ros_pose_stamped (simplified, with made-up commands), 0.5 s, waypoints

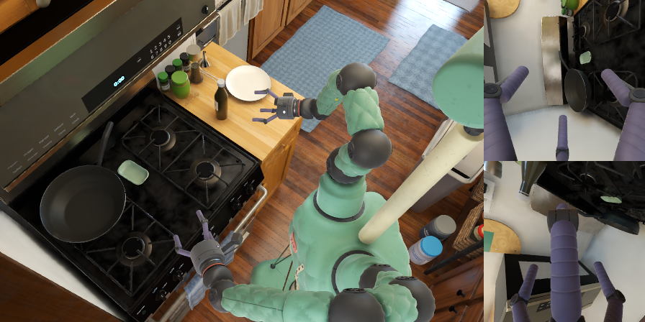R 246 -537 258, 90 -33 -29, -5 59 -81, 102. L 503 -56 380, 27 -89 -38, -66 12 -75, 102. Camera 454 335 1485, -9 -47 -88, -99 13 3
right_pose: {position: {x: 0.2464, y: -0.5371, z: 0.2577}, orientation: {x: -0.259, y: 0.760, z: -0.374, w: 0.464}}
right_gripper: {position: 0.1019}
left_pose: {position: {x: 0.5028, y: -0.0558, z: 0.3796}, orientation: {x: 0.371, y: -0.744, z: 0.548, w: 0.095}}
left_gripper: {position: 0.1020}

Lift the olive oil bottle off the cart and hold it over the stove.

right_pose: {position: {x: 0.2494, y: -0.5898, z: 0.1796}, orientation: {x: -0.438, y: 0.668, z: -0.535, w: 0.276}}
right_gripper: {position: 0.1020}
left_pose: {position: {x: 0.4911, y: -0.0890, z: 0.3829}, orientation: {x: 0.132, y: -0.862, z: 0.485, w: -0.067}}
